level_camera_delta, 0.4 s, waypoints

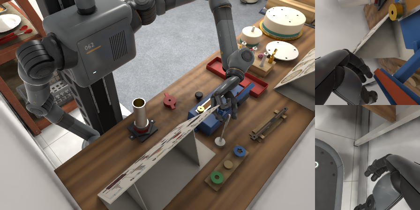R -371 1250 574, -29 88 36, 5 39 -92, 66, tips 16 5 124, 27 88 125, 6 88 125, -13 40 67. L 229 652 485, 20 44 -88, 98 0 22, 28, tips 17 -24 124, 25 -68 125, 6 -69 125, -13 -40 66. Base. Camera 1621, -2 77 64, 100 2 0

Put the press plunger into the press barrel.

R500500500500500500501t500500500i500500500m500500500r500500500 L500502500500500500499t500499500i500499499m500500500r500500500 B500500500
